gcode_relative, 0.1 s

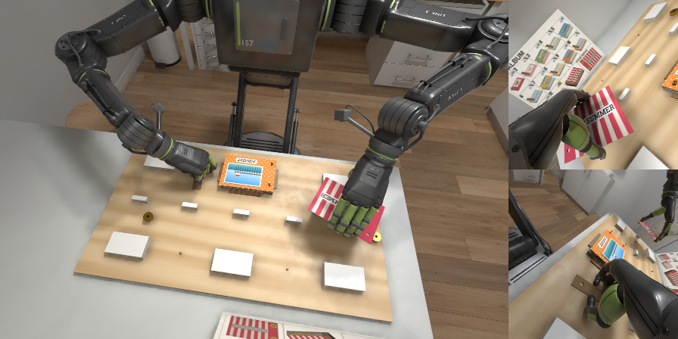R 410 -141 7, -1 0 -100, -12 99 0, 10, tips 18 29 107, 18 63 108, 6 44 63, -10 42 56, -22 42 51. L 497 238 99, -1 -1 -100, -93 36 0, 96, tips 6 2 124, 22 -114 120, 4 -112 124, -14 -115 119, -28 -113 96. Base. Camera 777 59 636, -54 -6 -84, -14 99 2

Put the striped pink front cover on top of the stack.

T1 G91 G1 X0.0 Y0.0 Z0.0 A0.0 B0.0 C0.0 S0.0
T2 G91 G1 X-0.4 Y1.3 Z-0.5 A0.0 B0.0 C0.0 S85.7
